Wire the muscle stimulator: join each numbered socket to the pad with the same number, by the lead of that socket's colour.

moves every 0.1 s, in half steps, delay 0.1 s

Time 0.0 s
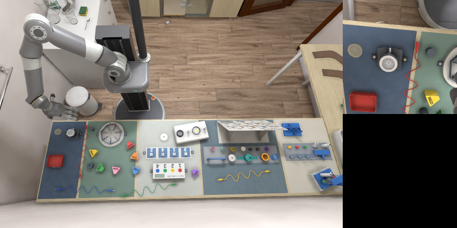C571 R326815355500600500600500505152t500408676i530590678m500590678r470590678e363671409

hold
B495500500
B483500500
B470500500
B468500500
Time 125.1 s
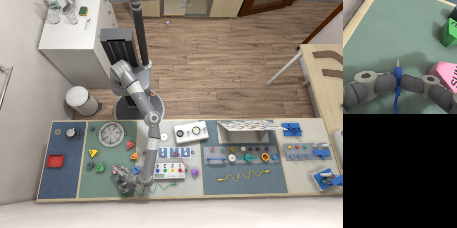C571 R421867246423563494478483596005t500483659i530600674m500511660r470600674e482809348

hold
Ri500498501r500498501
hold
hold
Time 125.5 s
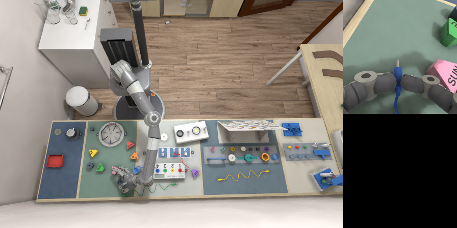C571 R421867246422563494478483596005t500483659i530595676m500511660r470595676e482809347

hold
R500496500501502498500
R503474502502504494500
R510446507501506488500
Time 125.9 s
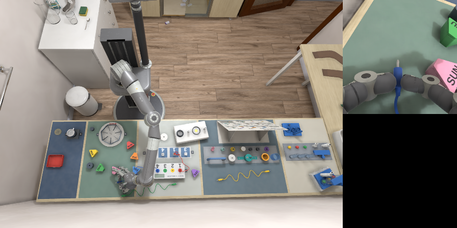C571 R421866246423564495479482596005t500483659i530594676m500511660r470595677e482807347

R525424517501510481500t500511493m500485491
R539414525502512477500
R548416529504514473500t500512492i500501500m500483489
R557422530505516469500t500514491m500480487
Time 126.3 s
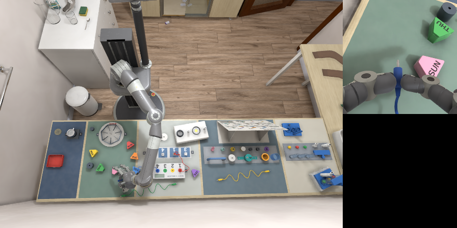C571 R427850250433574500483484597005t500483659i530594676m500511660r470595677e488791347

R560430530503518468500t500516489m500477485
R561438528503520468500t500518488m500475483
R565446529502518465500t500519486m500473480
R564452528502518465500
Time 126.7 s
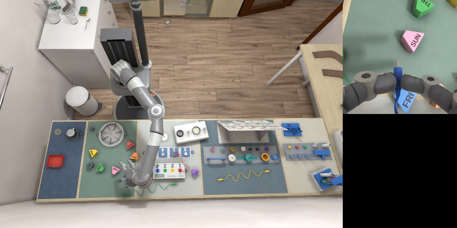C571 R443835257456590510493486599005t500483659i530595676m500511660r470595677e490775348

R565456529500518466500
R564460528500518466500
R564464530500518466500
R564468530498518464500
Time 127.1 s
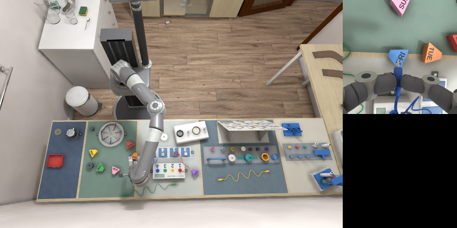C571 R456827263479597513502487599005t500483659i530595676m500511660r470595677e492762351

R566472532497518466500e516462526
R567476533497516466500e519468528
R569480534495516465500
R571486535494516464500
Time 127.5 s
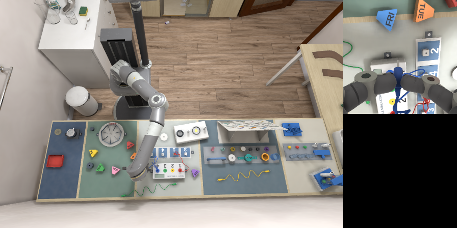C571 R471821270506599510511489599005t500483659i530595676m500511660r470595677e497754358

R570496539492516465500
R569508541493516468500t500518488i500499500m500475483r500499500
R566524546493514468500t500515490i500497501m500479487r500498501
R559540549491514467500t500512492i500495502m500484491r500496501
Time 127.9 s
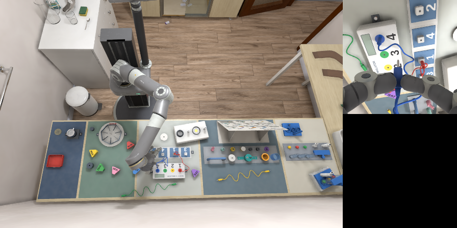C571 R488821278532595502521491597005t500483659i530594676m500511660r470594677e505751369

R549558552491514467500t500510494i500497501m500487493r500497501e542528549
R538574551492514470500t500511493i500501500m500485492r500500499
R523586548491514471500r500502499
R511592544491512474500m500485491r500503499
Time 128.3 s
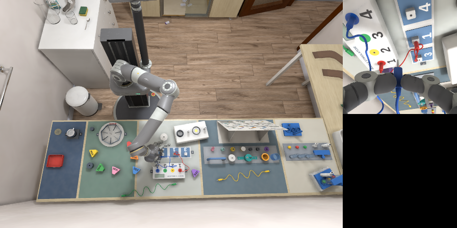C571 R498835289553584491530492595005t500483659i530592677m500511661r470591677e513758379

R502586536492508480500e514544508
R498576523493506485500i500501500e508546499
R497560515t500510493m500486491
R497544508m500486492
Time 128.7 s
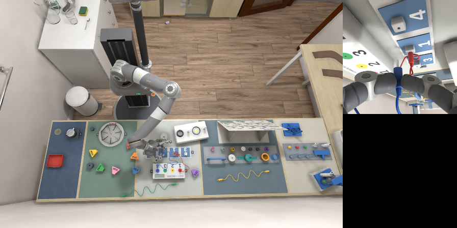C571 R499853296563576483534493594005t500483659i530594677m500511661r470594676e515767379

R499522502m500485491
R500506500500500500500m500486492
hold
hold
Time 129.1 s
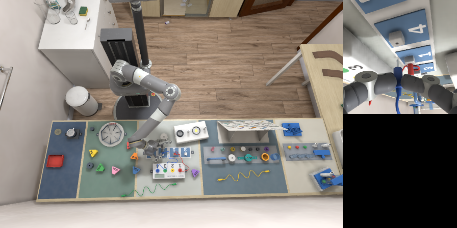C571 R499857296563575483534493594005t500483658i530595677m500511661r470594676e515769378

hold
hold
hold
Ri500516491r500514492
Ri500517490r500517490
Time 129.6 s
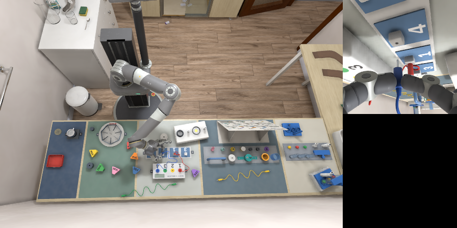C571 R499857296563575483534493594005t500483658i530595676m500512661r470595676e515769378

Ri500517490r500517490
Ri500516488r500516489
Ri500515488r500512491
Rr500510493
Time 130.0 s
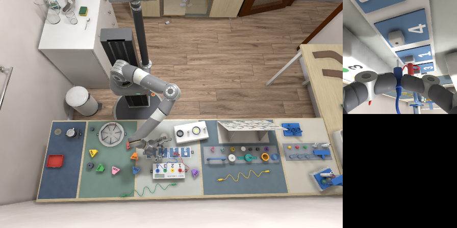C571 R499857296563575483534493594005t500483658i530618663m500512661r470616663e515769378

Ri500506495
Rr500505496
hold
hold
R497512500504506498500
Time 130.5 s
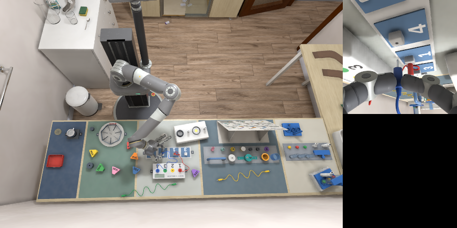C571 R499857296563575483534493594005t500483658i530627655m500512661r470626656e515769378

R496524499506510495500
R496526499505506496500
R498518499
R500508500
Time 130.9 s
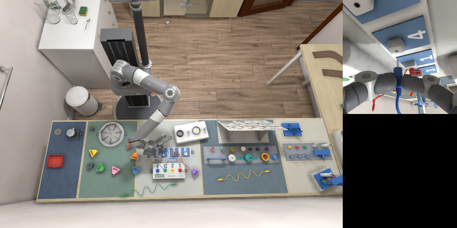C571 R498862296564575482538489592005t500483658i530626655m500512661r470626655e514772377

hold
hold
R500506500e502510501
R500510500e502514501
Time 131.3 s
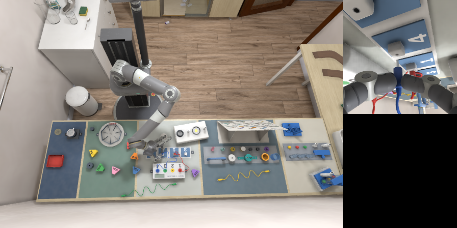C571 R498862296564575482538489592005t500483658i530626655m500512661r470626655e514773377

R500510500
R500508500
R500510500
R500512500
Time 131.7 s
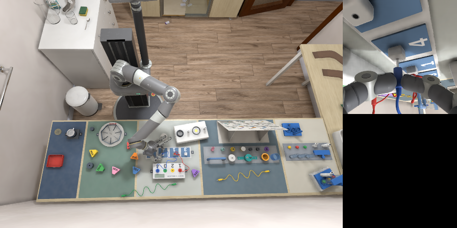C571 R498865296564575482538489592005t500483658i530626655m500512661r470626655e514775377

R500508500
hold
hold
hold
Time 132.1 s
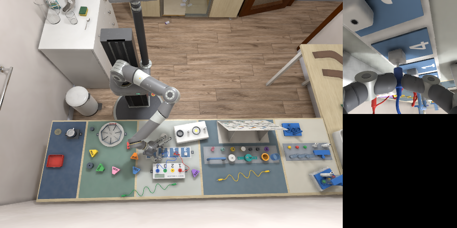C571 R498866296564575482538489592005t500484658i530626655m500512661r470626655e514775376

R500508500
R500514500
R499516502
R499516502
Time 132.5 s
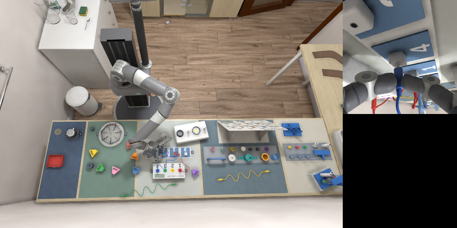C571 R498868296564574482538489592005t500484657i530626655m500512662r470626655e514776376

R499514502
R499512502
hold
hold
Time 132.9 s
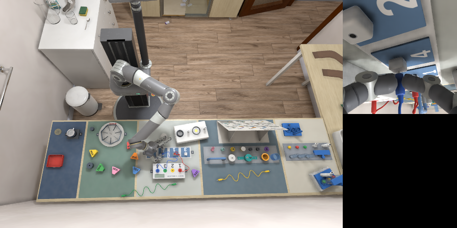C571 R498869296564575482538489592005t500485657i530626655m500513662r470626655e514777376

hold
hold
hold
hold
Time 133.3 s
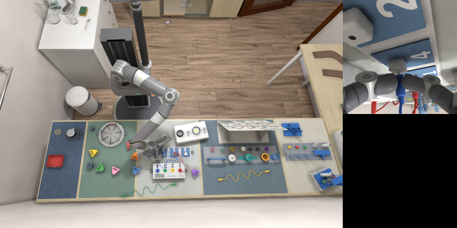C571 R498869296564575482538489592005t500485657i530626655m500513662r470626655e514777376

hold
Rt500505497m500491495
R500500500t500501500m500499500
R500486500498494506500t500499500m500501500e508496513
R503470500495490514500t500497500m500503500e513488524
R510464497495488518500t500495500m500504500e515486530
R513472495495488518500t500492500m500509499e514490529
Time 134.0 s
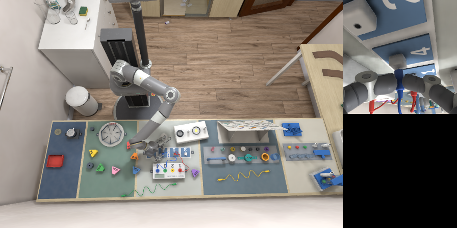C571 R499865296560578484534493594008t500483657i530626655m500514662r470626655e516775380

R511486495498492510500t500495501i500499501m500507499r500499501e507498515
Rm500504499
Rm500501499
Ri500499501r500499501
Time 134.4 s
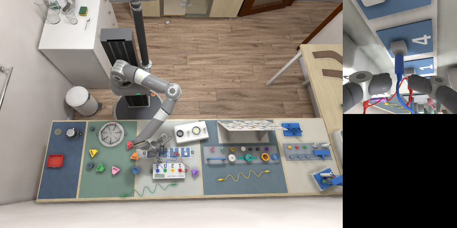C571 R500863295555582485530497595021t500477657i530626656m500521661r470626656e517775382

Rt500506500m500495499
Rt500505501
R503500500m500495500
R503500500t500503500m500495500
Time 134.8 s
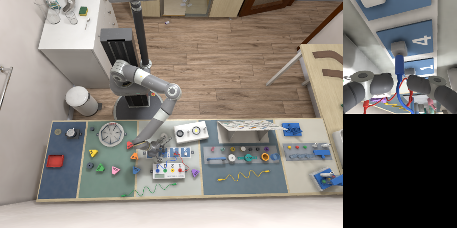C571 R500863295556582485530497595013t500481658i530625657m500517660r470625657e517775382

Rt500503500m500495500
Rt500504500m500495500
Rt500504500m500495500
Rt500504500m500495500
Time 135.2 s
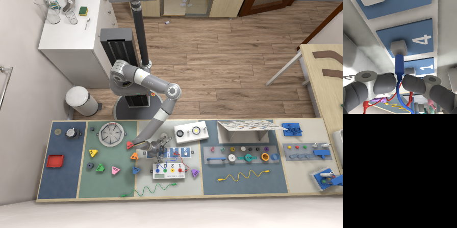C571 R501863295556582485530497595004t500484658i530625657m500512660r470625657e517775382

Rt500503498i500499501m500494497r500499501
Rt500511493i500496503m500483489r500496503
R500502500t500517488i500493506m500473481r500493506
R500508500t500519487i500493506m500471479r500493506
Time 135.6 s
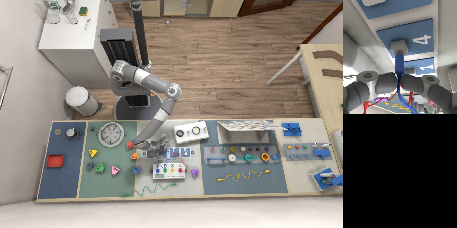C571 R501863295556582485530497595003t500485659i530622659m500511661r470622660e517775382

R499516502i500492506r500492506
R499522502i500492506r500492506
R500524503i500492506r500492506
R502522501i500492505r500492505
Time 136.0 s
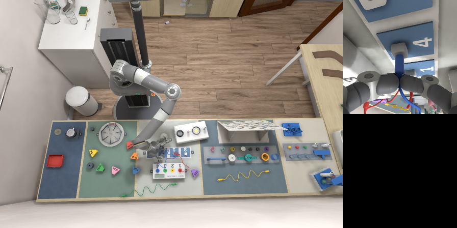C571 R500864295556582485530497595000t500487658i530613667m500510660r470613667e517776381

R502526501
hold
Ri500495503r500495503
Ri500494503r500494503
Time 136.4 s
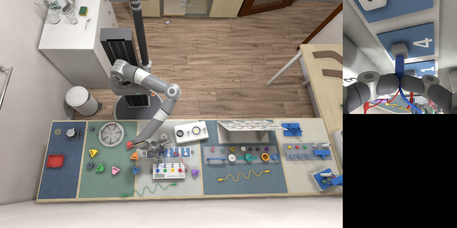C571 R500864295556581484530498595001t500487657i530605671m500511660r470605671e517776381

hold
R502522501
R502512501i500496502r500496501
R500500500
